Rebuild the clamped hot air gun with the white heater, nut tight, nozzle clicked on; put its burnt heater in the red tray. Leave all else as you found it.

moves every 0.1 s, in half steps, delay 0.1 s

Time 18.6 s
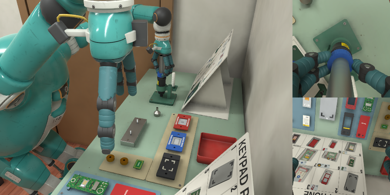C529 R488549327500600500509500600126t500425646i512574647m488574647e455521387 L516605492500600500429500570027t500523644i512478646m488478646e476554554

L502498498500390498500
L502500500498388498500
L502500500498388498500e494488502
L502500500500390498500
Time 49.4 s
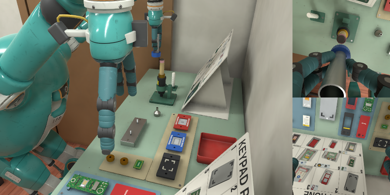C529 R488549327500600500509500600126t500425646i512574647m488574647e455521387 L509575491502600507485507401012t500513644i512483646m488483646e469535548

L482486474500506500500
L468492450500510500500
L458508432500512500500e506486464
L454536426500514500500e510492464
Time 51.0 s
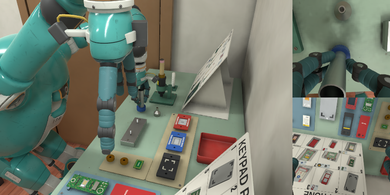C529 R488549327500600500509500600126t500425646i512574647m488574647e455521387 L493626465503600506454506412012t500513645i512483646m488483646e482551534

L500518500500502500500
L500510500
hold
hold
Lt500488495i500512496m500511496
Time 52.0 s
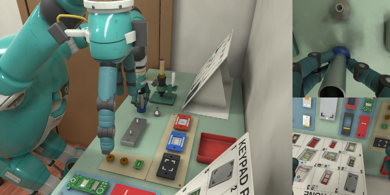C529 R488549327500600500509500600126t500425646i512574647m488574647e455521387 L493629465503600505452506413017t500515645i512481646m488481646e483554534

L500448500t500514500i500490500m500490500e488468504
L500426500t500511500i500493500m500493500e484460504
L500404502t500505500i500497500m500497500
L502392502
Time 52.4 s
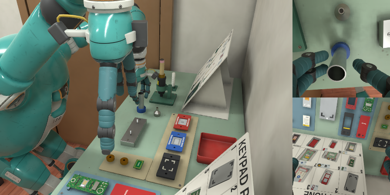C529 R488549327500600500509500600126t500425646i512574647m488574647e455521387 L493619465503600505452506413038t500528645i512472646m488472646e481548535

L508390510498498502500
L516392518
L530402534498500502500
L542414548496500502500e478478528
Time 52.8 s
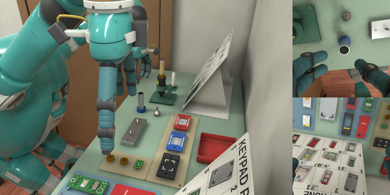C529 R488549327500600500509500600126t500425646i512574647m488574647e455521387 L494596467503600504453505412040t500529645i512472646m488472646e476540538

L556434564e480490536
L564454574498500502500e486500534
L566478576498500502500
L560494570498498502500
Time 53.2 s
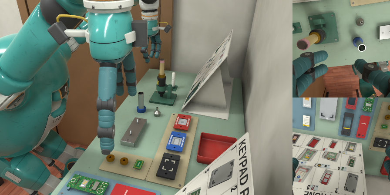C529 R488549327500600500509500600126t500425646i512574647m488574647e455521387 L506581480501600501453502412040t500529645i512472646m488472646e472537545

L544508550
L528514530500500500500
L512510514
hold
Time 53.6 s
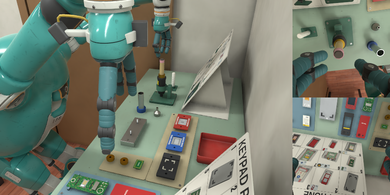C529 R488549327500600500509500600126t500425646i512574647m488574647e455521387 L516582491500600500453500412040t500529645i512472646m488472646e472541549

hold
hold
hold
L498522496t500497500i500504500m500504500
L498542494t500496500
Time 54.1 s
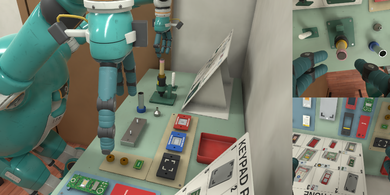C529 R488549327500600500509500600126t500425646i512574647m488574647e455521387 L516582492500600500453500412040t500529645i512472646m488472646e472541550

L500550498t500496500i500504500m500504500
L500544500t500496500i500504500m500504500
L500528500t500496500i500504500m500504500
Lt500496500i500504500m500504500
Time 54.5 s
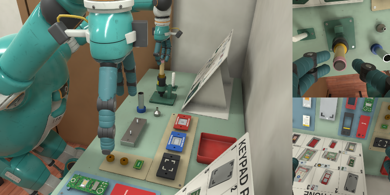C529 R488549327500600500509500600126t500425646i512574647m488574647e455521387 L516592491500600500453500412030t500524645i512477646m488477646e473545551

Lt500496500i500504500m500504500
Lt500496500i500504500m500504500
Lt500496500i500504500m500504500
Lt500496500i500504500m500504500
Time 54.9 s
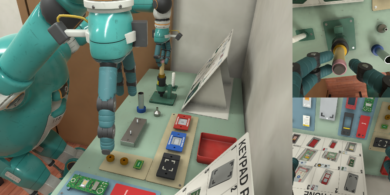C529 R488549327500600500509500600126t500425646i512574647m488574647e455521387 L516593491500600500453500412022t500519645i512481646m488481646e473545551

Lt500496500i500504500m500504500
Lt500496500i500504500m500504500
Lt500496500i500504500m500504500
L500498500t500501500i500501500m500502500
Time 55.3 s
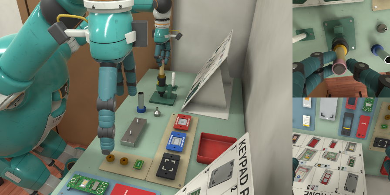C529 R488549327500600500509500600126t500425646i512574647m488574647e455521387 L516593491500600500453500412012t500515645i512485647m488485647e473545551

L500490500t500497499i500502499m500502499
L500476500t500493497i500505498m500505498e494484494
L500456500t500489495i500507497m500507497
L498440498t500490496
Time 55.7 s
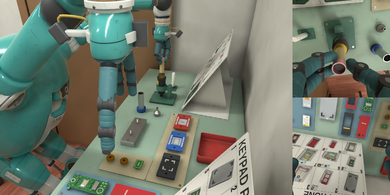C529 R489549327500600500509500600126t500425646i512574647m488574647e455521387 L516589491500600500453500412011t500514645i512486646m488486646e473544551

L498432498i500508497m500508497
L496434498
L480446496
L460464492
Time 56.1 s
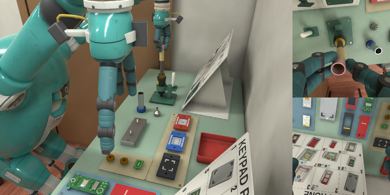C529 R488549327500600500509500600126t500425646i512574647m488574647e455521387 L515575491500600500453500412009t500513645i512487646m488486646e472539548

L432490484
L412516480e478490528
L408544480
L418566482
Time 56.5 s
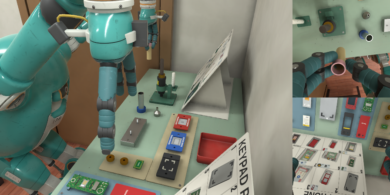C529 R488549327500600500509500600126t500425646i512574647m488574647e455521387 L500575487501600500453501412009t500513645i512487646m488487646e468536551

L436588484
L452600488
L466604492e508528514
L476608496e512530508
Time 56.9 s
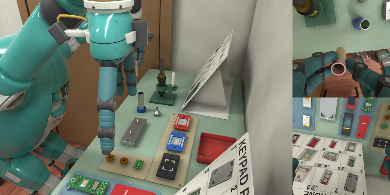C529 R488549327500600500509500600126t500425646i512574647m488574647e455521387 L486594484501600501453501412009t500513645i512487646m488487646e468540556

L486608496e516532504
L492602498
L496584498
L498564500
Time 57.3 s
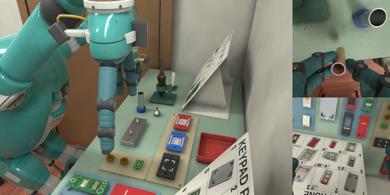C529 R488549327500600500509500600126t500425646i512574647m488574647e455521387 L483616484500600501453500412009t500513645i512487646m488487646e471547556

L500540500
L500522500
L500508500
hold
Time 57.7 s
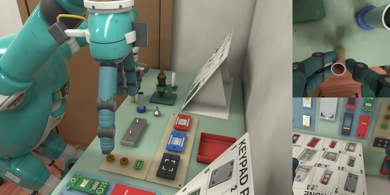C529 R488549327500600500509500600126t500425646i512574647m488574647e455521387 L483624484500600500453500412009t500513645i512487646m488487646e473551556

hold
Li500507498
Lt500496499i500503499m500503499
L500502500500502500500t500501500i500499500m500499500
Lt500502500i500498500m500498500
L500500500t500503500i500497500m500497500
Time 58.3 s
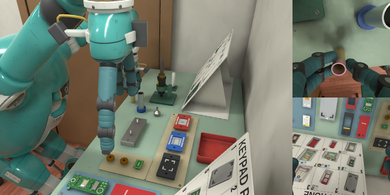C529 R488549327500600500509500600126t500425646i512574647m488574647e455521387 L483624484500600500453500412011t500514645i512486646m488486646e473551556

L500490500t500503500i500496500m500496500
L500476500t500509500i500491500m500491500
L500456500t500512500i500488500m500488500
L502438500
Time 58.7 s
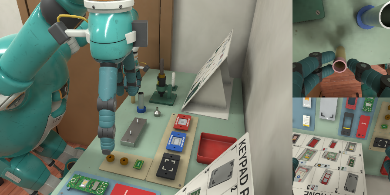C529 R488549327500600500509500600126t500425646i512574647m488574647e455521387 L483622484500600500452500412020t500519645i512482646m488482646e473550556

L504416502t500506500
L510404502e480460500
L518400504e482460496
L528402506e486468494
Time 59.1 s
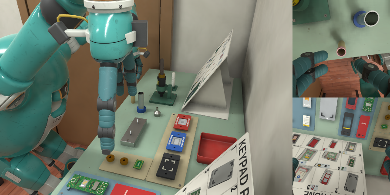C529 R488549327500600500509500600126t500425646i512574647m488574647e455521387 L484605484500600500452500412039t500529645i512472646m488472646e469544557

L544412512e492476490
L560424516500498500500
L578440518
L586460520
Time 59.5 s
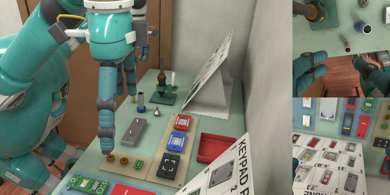C529 R488549327500600500509500600126t500425646i512574647m488574647e455521387 L494586486500600500453500412040t500529645i512472646m488472646e467539555

L586480522
L578496520
L556508514
L534514508
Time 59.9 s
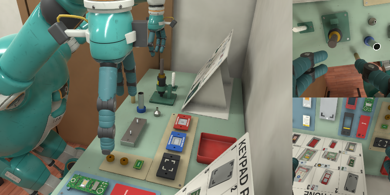C529 R488549327500600500509500600126t500425646i512574647m488574647e455521387 L513580491500600500453499412040t500529645i512472646m488472646e472540550

L514510504
hold
hold
hold
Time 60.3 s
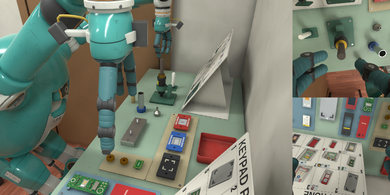C529 R488549327500600500509500600126t500425646i512574647m488574647e455521387 L516582492500600500453500412040t500529645i512472646m488472646e472541550

L500514498t500497500i500503500m500503500
L500532496t500496500i500504500m500504500e502504502
L498550496t500496500
L498558498t500496500i500504500m500504500
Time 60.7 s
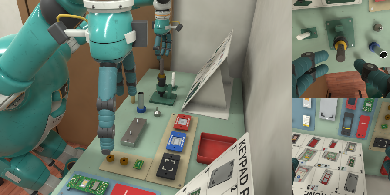C529 R488549327500600500509500600126t500425646i512574647m488574647e455521387 L516587491500600500453500412035t500526645i512474646m488474646e472542551

L500552500t500496500i500504500m500504500
L500538500t500496500m500504500
L500520500t500496500i500504500m500504500
Lt500496500i500504500m500504500
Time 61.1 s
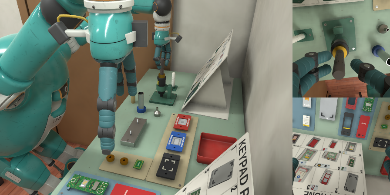C529 R488549327500600500509500600126t500425646i512574647m488574647e455521387 L516596491500600500453500412027t500522645i512478646m488478646e473546552

Lt500496500m500504500
Lt500496500i500504500m500504500
Lt500496501i500504501m500504501
Lt500496501m500504501
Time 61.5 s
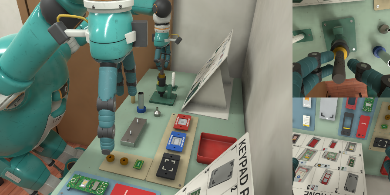C529 R488549327500600500509500600126t500425646i512574647m488574647e455521387 L516597491500600500453500412018t500517645i512482646m488483646e473546552

Lt500496500i500504500m500504500
Lt500494500i500506500m500506500
Lt500494500i500506500m500506500
L500498500t500499500i500505500m500503500
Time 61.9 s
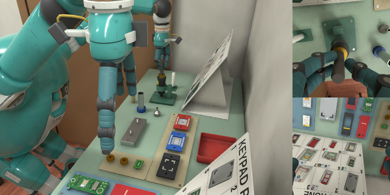C529 R488549327500600500509500600126t500425646i512574647m488574647e455521387 L516597491500600500453500412009t500513646i512486647m488487647e473546552

L500492500t500495497i500503498m500504498
L500484498t500490495i500507496m500507496
L500472496t500485493i500509495m500509495
L498466488t500487494
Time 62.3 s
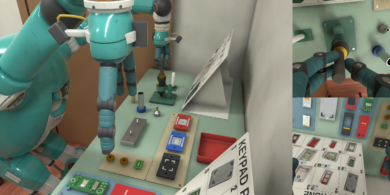C529 R488549327500600500509500600126t500425646i512574647m488574647e455521387 L516595491500600500453500412006t500512646i512488647m488489647e473545552

L496466460496500494500i500510496
L492470430492502486500m500508497e506478466
L490480406490502482500e508478458
L490490394488502480500e512482450
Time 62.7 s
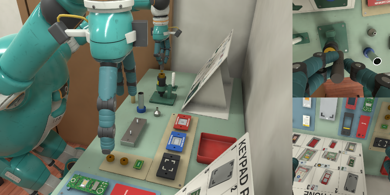C529 R489549327500600500509500600126t500425646i512574647m488574647e455521387 L515588483505600497452500412004t500510645i512488646m488490646e474542547

L493498388488504480500e514488446
L497502390488504480500e516492440
L508510392486502480500e516498440
L522516392486502478500
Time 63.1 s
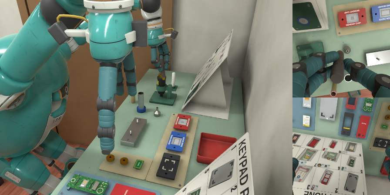C529 R488549327500600500509500600126t500425646i512574647m488574647e455521387 L514587459519597489450500413004t500510645i512488646m488490646e477539535

L536522398488504478500
L546526404488504480500
L556530410486502480500
L562534416486502478500e514528438
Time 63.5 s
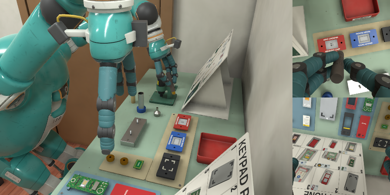C529 R488549327500600500509500600126t500425646i512574647m488574647e455521387 L521591437533592479448499414004t500510645i512488646m488490646e481541520

L570538422486504478500e512532442
L574538426486504478500e510536444
L578540430488502478500
L576540432488502478500
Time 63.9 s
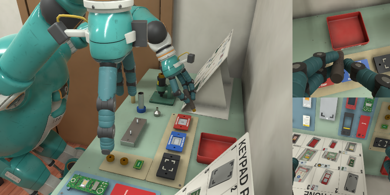C529 R488549327500600500509500600126t500425646i512574647m488574647e455521387 L535599419546584470446499416004t500510645i512488646m488490646e483548507

L572540436488502478500
L568536442488502480500
L552526456492502486500
L534516474494502490500
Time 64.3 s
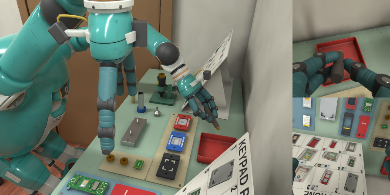C529 R488549327500600500509500600126t500425646i512574647m488574647e455521387 L550606404557573462445500416004t500510645i512488646m488490646e484560493

L518506488
hold
L502502500
L502502502
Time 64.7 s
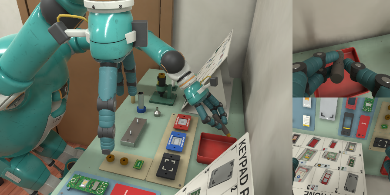C529 R488549327500600500509500600126t500425646i512574647m488574647e455521387 L555608400559570460444500417004t500510645i512488646m488490646e483563488

L502504502
L506516498
L510534494
L516560492500500498500e496530482
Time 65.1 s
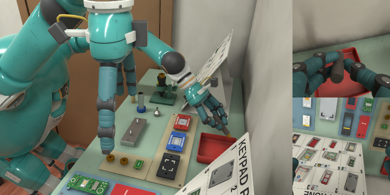C529 R488549327500600500509500600126t500425646i512574647m488574647e455521387 L555610400559570460444500417004t500510645i512488646m488490646e483565488

L518576492
L508574496
L498558502
L494538506
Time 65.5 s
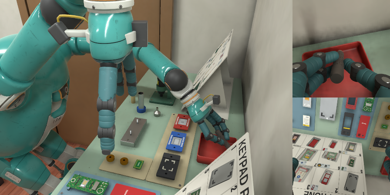C529 R488549327500600500509500600126t500425646i512574647m488574647e455521387 L558624399560570460444500417004t500510645i512488646m488490646e483573484

L492526506
L494520504
L496520504
L498516502
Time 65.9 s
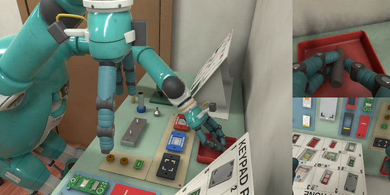C529 R488548327500600500509500600126t500425646i512574647m488574647e455521387 L557630400560569460444500417004t500510645i512488646m488490646e483575486

L498510500
hold
hold
Lt500492497i500508498m500506498
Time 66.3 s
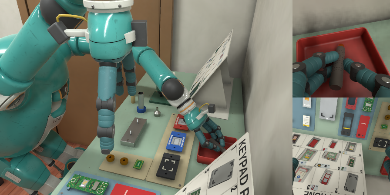C529 R488549327500600500509500600126t500425646i512574647m488574647e455521387 L556631400560569460444500417003t500510645i512488646m488490646e484576487

L500502498500502502500t500497499i500503499m500502499
Lt500501500i500499500m500499500
L498502500t500502500i500498500m500498500
L496494502t500503500i500496501m500497500
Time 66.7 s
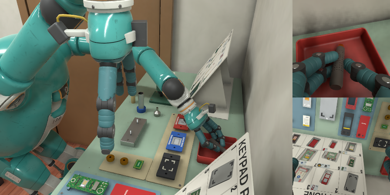C529 R488549327500600500509500600126t500425646i512574647m488574647e455521387 L556631400560569459444500417007t500512645i512487646m488488647e484576487

L492482506t500504499i500496500m500496499
L482464514502500502500t500514500i500486500m500487499
L472450522504500504500t500517500i500484500m500483499e506450534
L458438536506498510500i500489500m500487500e506436546
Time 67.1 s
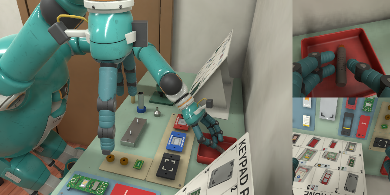C529 R488549327500600500509500600126t500425646i512574647m488574647e455521387 L553626402559570460444500417023t500520645i512479646m488481646e485572490

L446436550508498514500t500507500e504432556
L436442558508498516500i500499500e500434566
L432446562510498516500
L430454566510498516500
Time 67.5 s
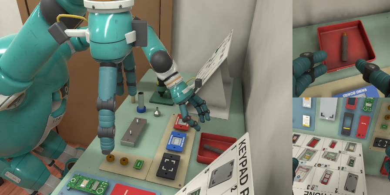C529 R488549327500600500509500600126t500425646i512574647m488574647e455521387 L541613413553577465445499416042t500530645i512471646m488471646e486558501

L430460570510498516500
L432466574510498516500
L438468580510498516500e484462570
L446472588510498518500e482468572
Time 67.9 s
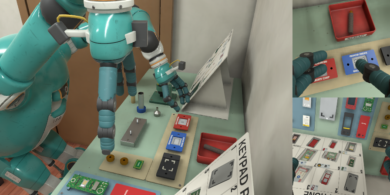C529 R488549327500600500509500600126t500425646i512574647m488574647e455521387 L527605429545584471446499416042t500530645i512471646m488471646e484549516

L456474592510498518500e480474574
L470478598510498518500
L482482602510496516500
L494488606510496516500
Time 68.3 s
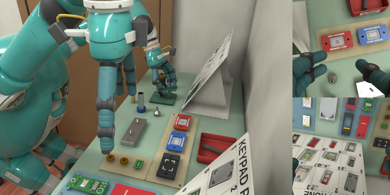C529 R488549327500600500509500600126t500425646i512574647m488574647e455521387 L518600449535591477448499415042t500530645i512471646m488471646e480543532

L506492606510498516500e476502566
L516494606510498518500e476504560
L522496604510498516500e478506552
L526500602510498516500
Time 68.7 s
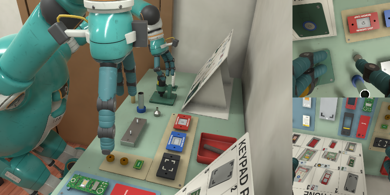C529 R488549327500600500509500600126t500425646i512574647m488574647e455521387 L520598472525596484450499414042t500530645i512471646m488471646e475544547

L530500604510498516500
L530502604510496516500
L530506602510496514500
L530512600510498514500e488508522
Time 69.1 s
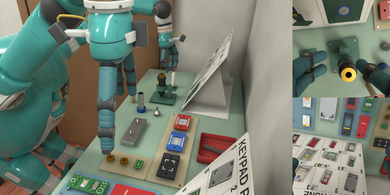C529 R488549327500600500509500600126t500425646i512574647m488574647e455521387 L526598494514599491451499413042t500530645i512471646m488471646e471547557

L528522596510498514500
L524534584508498514500
L520546568508498512500
L512544540506498508500
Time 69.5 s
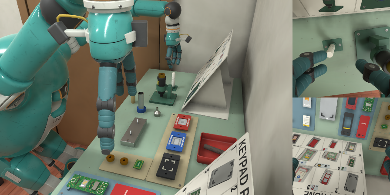C529 R488549327500600500509500600126t500425646i512574647m488574647e455521387 L531604514503600497453499412042t500530645i512471646m488471646e470550561

L506534516504498504500
L502520504
hold
hold
